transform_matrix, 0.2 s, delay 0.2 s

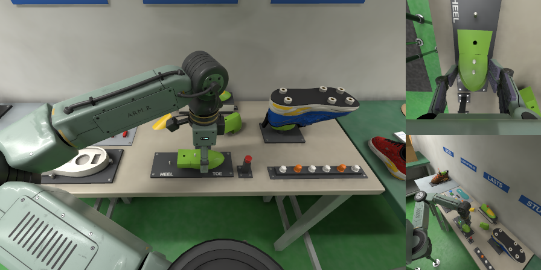R 537 112 42, 0 0 -100, 94 33 0, 63. Base. Head 17 47. Camera 232 23 469, 65 20 -73, 29 -96 0
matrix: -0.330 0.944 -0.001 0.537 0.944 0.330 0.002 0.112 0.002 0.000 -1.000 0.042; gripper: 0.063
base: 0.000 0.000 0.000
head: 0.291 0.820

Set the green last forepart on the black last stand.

matrix: -0.330 0.944 0.000 0.536 0.944 0.330 0.002 0.112 0.002 0.000 -1.000 0.030; gripper: 0.054
head: 0.289 0.819
